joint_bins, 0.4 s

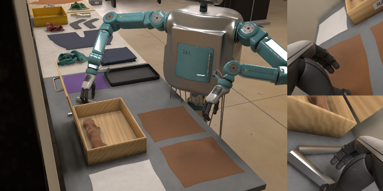R joints 37 85 -65 99 61 -23 27, 421 -481 890, 0 0 -100, 100 7 0, 45, tips 15 17 124, 21 77 126, 4 77 126. L joints 53 61 -63 136 38 -75 57, 403 200 992, 0 0 -100, -97 26 0, 47, tips 15 -15 125, 21 -78 125, 4 -78 125. Torso joints 372. Base. Camera 1566 518 1736, -76 -43 -48, -50 87 0

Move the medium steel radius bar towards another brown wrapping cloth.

123 119 126 116 123 136 128 121 128 128 128 128 128 128 128 128 128 128 128 128 128 128 128 128 126 128 128 128 128 128 128 128 128 128 128 128 128 128
